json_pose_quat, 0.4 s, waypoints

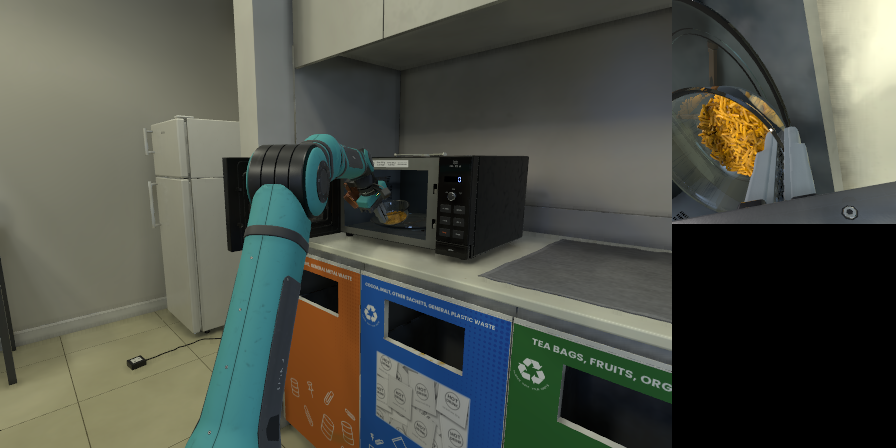R 1025 -3 991, 52 -26 -81, -73 37 -58, 3. Base. Camera -183 -248 1187, 93 32 -17, 32 -95 -1
{"arm": {"position": [1.025, -0.003, 0.991], "rotation": [0.159, -0.498, 0.812, -0.260], "gripper": 0.003}, "base": [0.000, 0.000, 0.000]}

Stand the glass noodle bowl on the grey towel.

{"arm": {"position": [0.974, 0.022, 1.031], "rotation": [0.109, -0.511, 0.833, -0.180], "gripper": 0.000}}
